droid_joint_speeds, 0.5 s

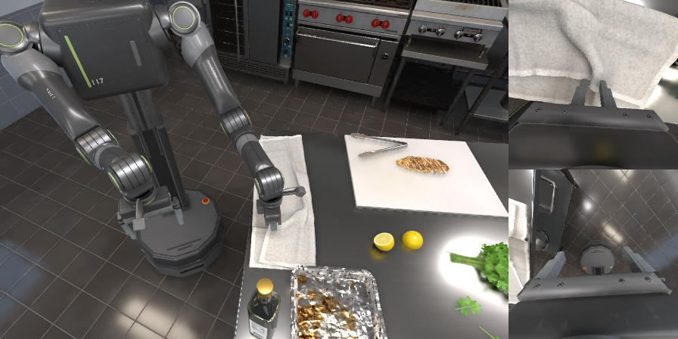R joints 54 -17 65 -6 -116 22, 601 8 194, 0 0 -100, 0 -100 0, 110. L joints 35 17 62 11 -95 71, 608 338 36, 3 9 -100, 95 -32 0, 24. Torso joints 890. Camera 1060 115 834, -64 23 -73, 35 94 -1

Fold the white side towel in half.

[0.00, 0.00, 0.00, 0.00, 0.00, 0.00, 0.00, 0.00, 0.00, 0.00, 0.00, 0.00, 0.00, 0.98, 0.000]
